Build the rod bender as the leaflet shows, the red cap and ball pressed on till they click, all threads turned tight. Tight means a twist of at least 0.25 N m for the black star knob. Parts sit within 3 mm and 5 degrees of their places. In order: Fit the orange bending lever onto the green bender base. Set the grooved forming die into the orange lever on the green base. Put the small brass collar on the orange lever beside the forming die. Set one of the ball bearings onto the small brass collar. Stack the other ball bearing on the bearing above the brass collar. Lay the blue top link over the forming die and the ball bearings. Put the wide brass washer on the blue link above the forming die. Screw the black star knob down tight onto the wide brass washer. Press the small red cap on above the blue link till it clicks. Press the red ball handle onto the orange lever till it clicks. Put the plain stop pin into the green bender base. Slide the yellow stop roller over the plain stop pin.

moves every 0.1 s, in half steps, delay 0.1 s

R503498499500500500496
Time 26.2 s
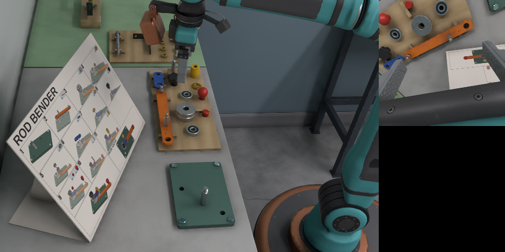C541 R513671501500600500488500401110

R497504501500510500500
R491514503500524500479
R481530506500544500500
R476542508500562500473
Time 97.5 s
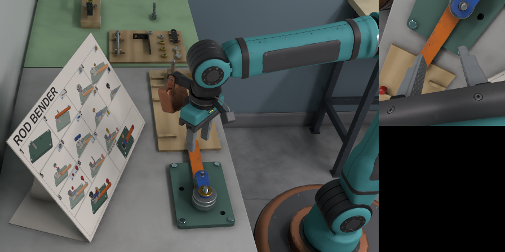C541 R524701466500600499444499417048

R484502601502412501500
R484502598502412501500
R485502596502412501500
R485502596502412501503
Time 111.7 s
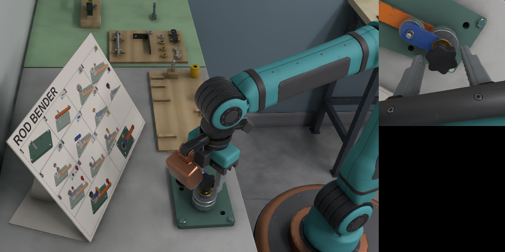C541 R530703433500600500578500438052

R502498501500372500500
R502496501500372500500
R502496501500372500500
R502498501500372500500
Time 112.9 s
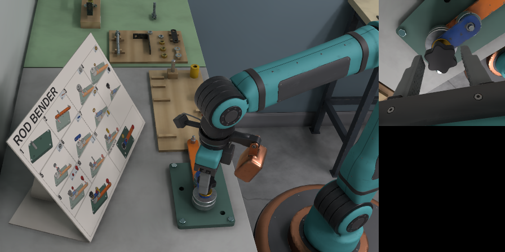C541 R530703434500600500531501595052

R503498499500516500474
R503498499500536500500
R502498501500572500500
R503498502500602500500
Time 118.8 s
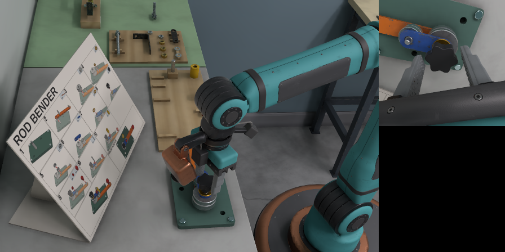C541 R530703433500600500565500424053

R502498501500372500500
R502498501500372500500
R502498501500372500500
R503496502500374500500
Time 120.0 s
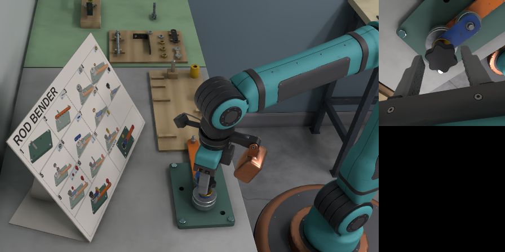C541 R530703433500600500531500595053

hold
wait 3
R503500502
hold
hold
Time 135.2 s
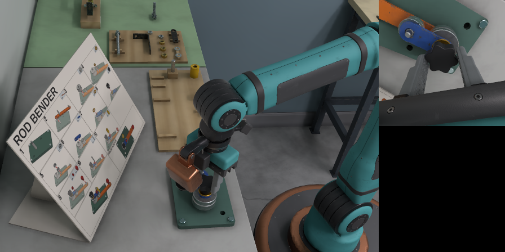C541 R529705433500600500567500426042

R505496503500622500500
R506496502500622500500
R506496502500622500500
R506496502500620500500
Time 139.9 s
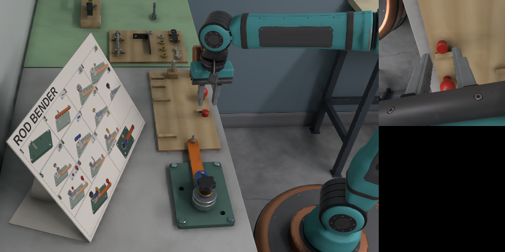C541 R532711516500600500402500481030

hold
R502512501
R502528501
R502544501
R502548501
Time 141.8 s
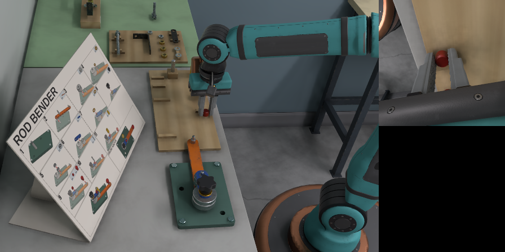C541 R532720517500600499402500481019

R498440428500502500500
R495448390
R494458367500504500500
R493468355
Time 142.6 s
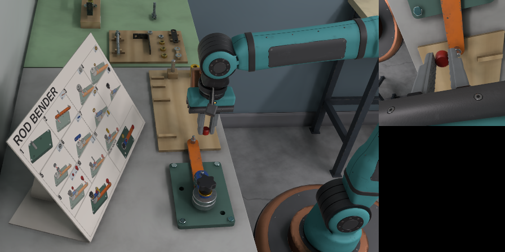C541 R530705476500600501401500484019

R493480357
R495492376498502499500
R497502401498502499500
R497512440
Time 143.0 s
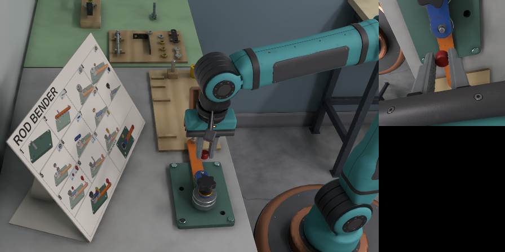C541 R529702452500600501401500485019

R499512470
R500508493
hold
hold
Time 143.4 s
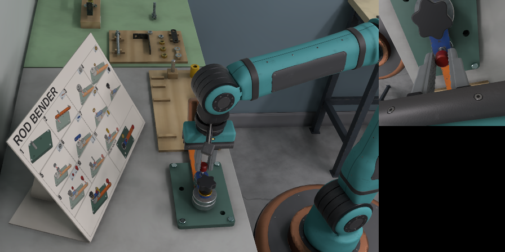C541 R528705446500600500401500486019

hold
hold
hold
R503498502
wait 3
R502508501
R502516501
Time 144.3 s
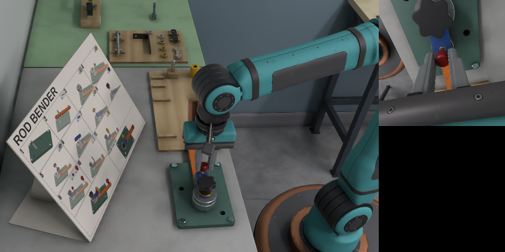C541 R528705446500600500401500486019

R502520501
R502514501
R502506501
hold
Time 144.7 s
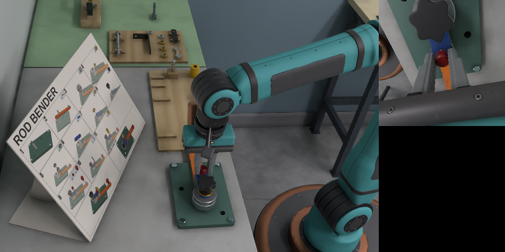C541 R528708446500600500401500486019

hold
R503504499
hold
R504504501
R503504502
hold
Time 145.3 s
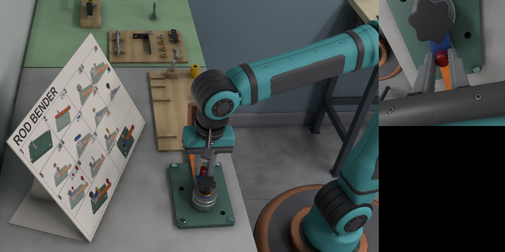C541 R528708446500600500401500486019

R502498504
hold
R502498501
hold
R503496499
R503496499
hold
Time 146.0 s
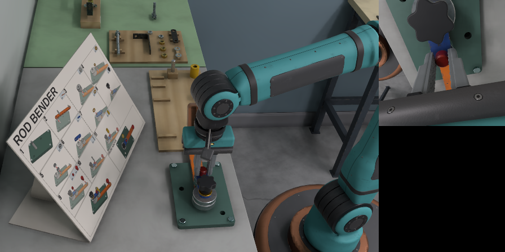C541 R528709446500600500401500486019

hold
R503498502
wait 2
R503504502
R503512502
R502520501
R502522501
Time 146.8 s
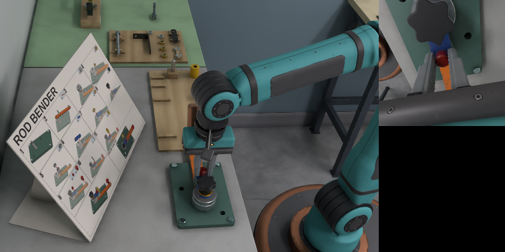C541 R528709446500600500401500486019

R502526501
R502528501
R503528502
hold
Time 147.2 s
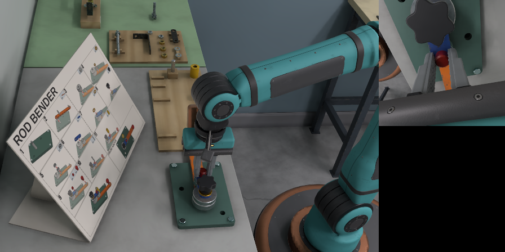C541 R528710446499600500401499486019

hold
hold
R503514502
R503506502
R503500502
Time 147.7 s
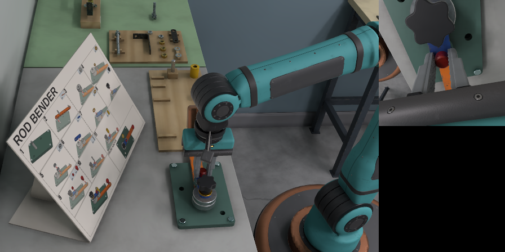C541 R528710446500600500401500486019

R503496502
R503494502
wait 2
R503494502500500500510
R503494502500500500509
hold
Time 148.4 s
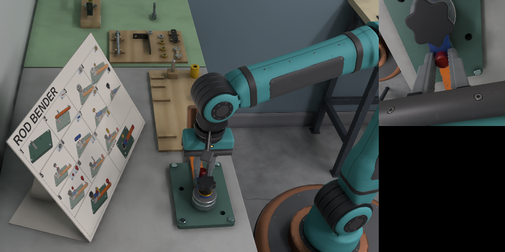C541 R528710446500600500401500486020

hold
hold
hold
R503478499
R503460507
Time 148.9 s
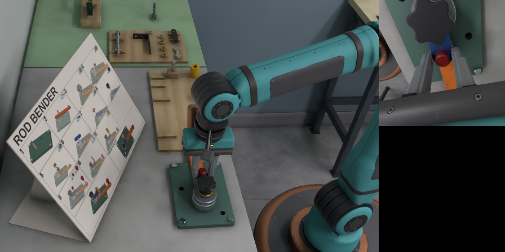C541 R528710446500600500401500486028

R504446534
R502448572500500500506
R504466614
R505484642500500500504
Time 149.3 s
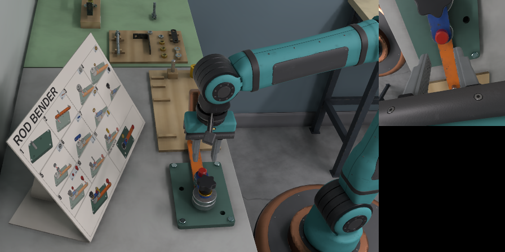C541 R528701454500600500401500486034

R507498657
R506502661502500501503
R506504661
R505504663
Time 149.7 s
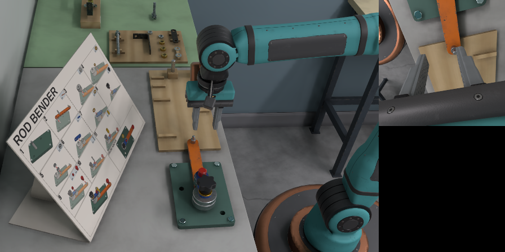C541 R529701482500600499401500486041

R505504663
R505504663
R504506660
R506508654
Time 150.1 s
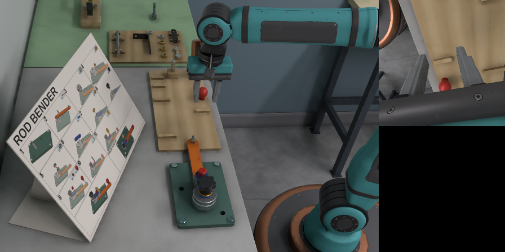C541 R530702511500600499401500486041

R505516634
R506522608
R503524567
R501520534
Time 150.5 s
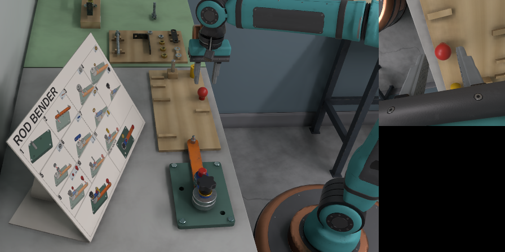C541 R531705534500600499401500486041

R500512510
hold
hold
hold
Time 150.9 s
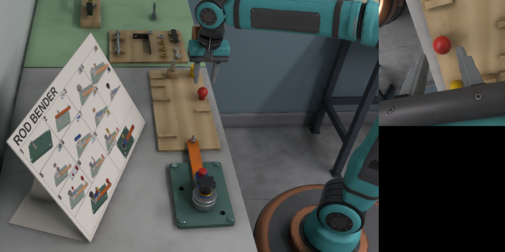C541 R530707537500600500401500486041

hold
hold
hold
R502498497
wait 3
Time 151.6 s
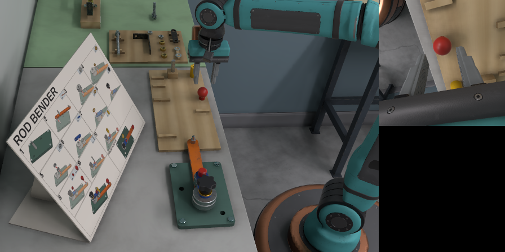C541 R530707536500600500401500486041

R502514501
R502532501
R502550501
R501554498
R501546498
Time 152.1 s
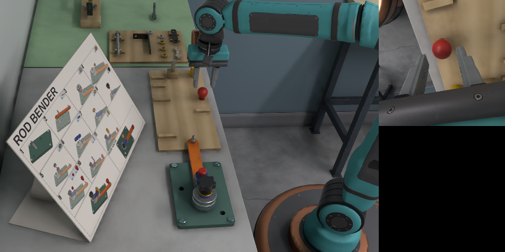C541 R530712537500600500401500486041

R501530498
hold
R503502499
hold
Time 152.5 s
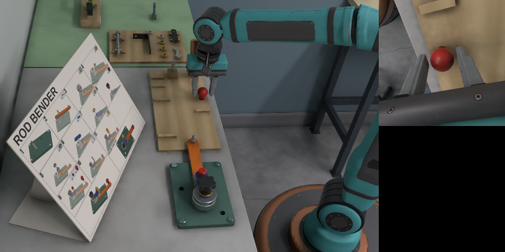C541 R530719537500600500401500486041

hold
hold
R501498498500500500477
hold
hold
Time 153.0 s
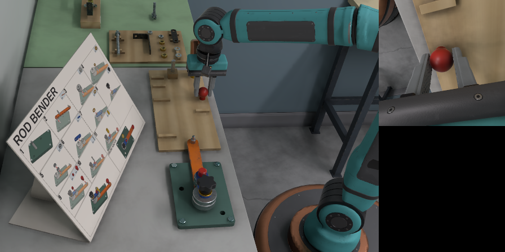C541 R530719537500600500401500486029

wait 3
R502482497
R501466488
R497452459
R491450424
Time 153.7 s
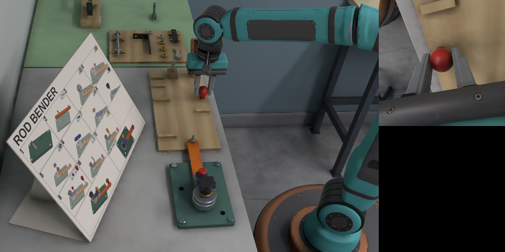C541 R530717536500600500401500486029

R487456392
R485464373
R484474363
R485478362
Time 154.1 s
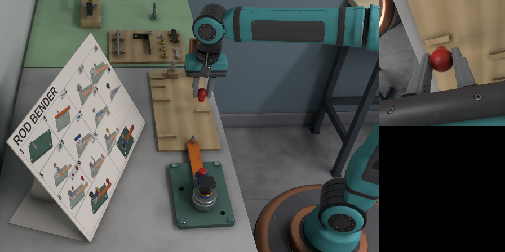C541 R528709519500600501401500486029

R485480366
R485486373
R487498394
R490508418
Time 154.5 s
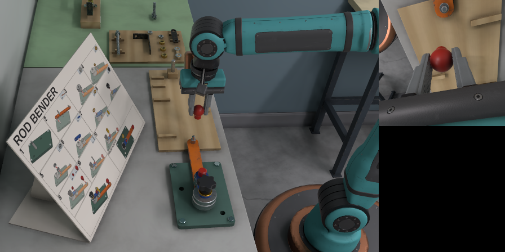C541 R525705495500600501401500486029

R497512452
R499512477
hold
hold
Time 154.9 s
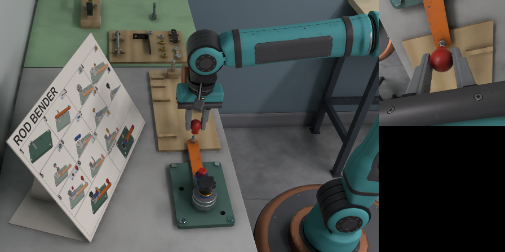C541 R524707484500600500401500486029

hold
hold
R501506498
R500512500
R500518500
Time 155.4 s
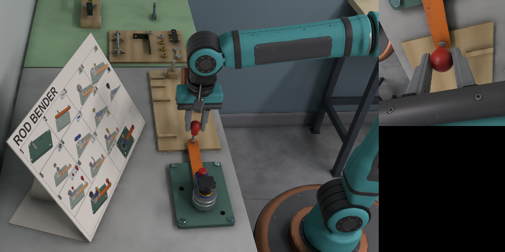C541 R523708484500600500401500486029

R502516501
R503512499
R503506499
hold
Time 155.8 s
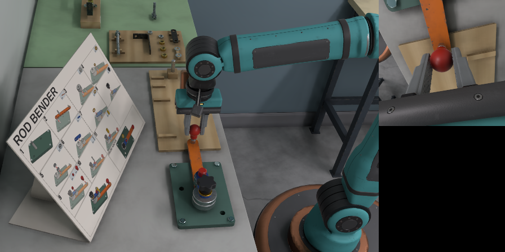C541 R523711484500600500401500486029

hold
hold
R503506499
R503514499
R503520499
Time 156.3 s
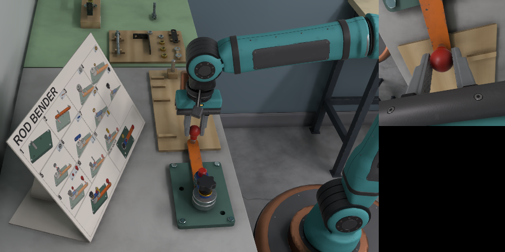C541 R523712484500600500401500486029

R502522501
R502526501
R502528501
R503528499
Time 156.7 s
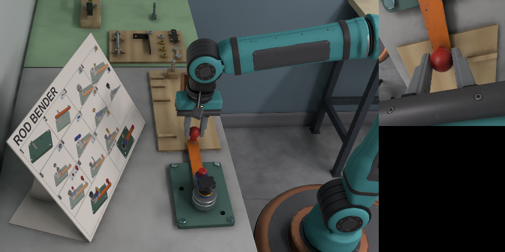C541 R523713484499600500401499486029

hold
hold
R503518499
R503508499
R503500499
R503496499
R503494499
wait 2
R498496499
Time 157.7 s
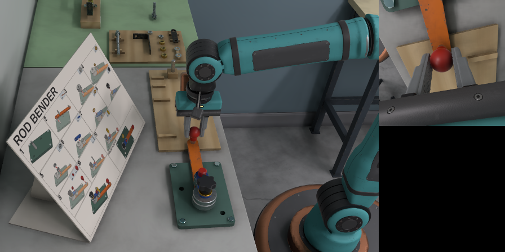C541 R523713484499600500401499486029

R496498499
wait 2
R492498497
R489498498
hold
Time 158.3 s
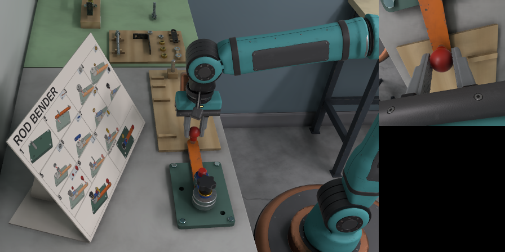C541 R523713484499600500401499486029

R492498497
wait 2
R498498499
R503498499
hold
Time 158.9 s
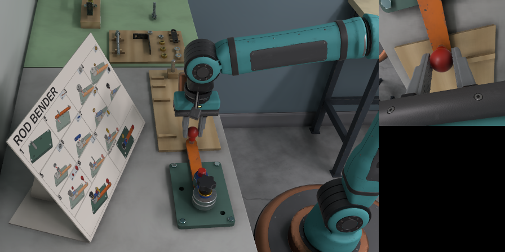C541 R522713484500600500401500486029

hold
R501498498498500499510
hold
hold
hold
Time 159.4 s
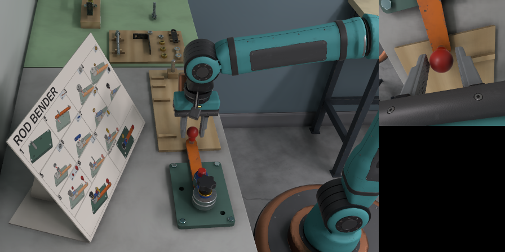C541 R522713484500600500401500486039

hold
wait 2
R502478501
R503458502
R501436513
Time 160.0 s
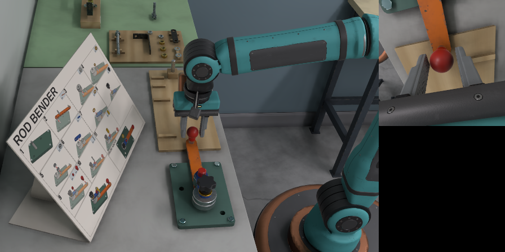C541 R522713484500600500401500486039

R497432529502500501495
R487442569
R480460607500500500490
R474478637
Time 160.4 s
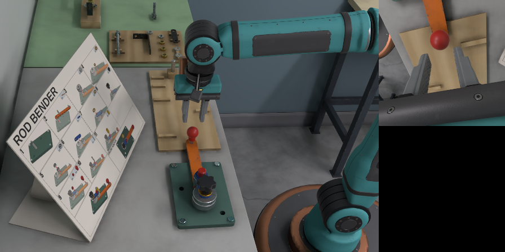C541 R521701489500600500401500486034

R473488649500500500495
R473492653
R473494656
R473494656
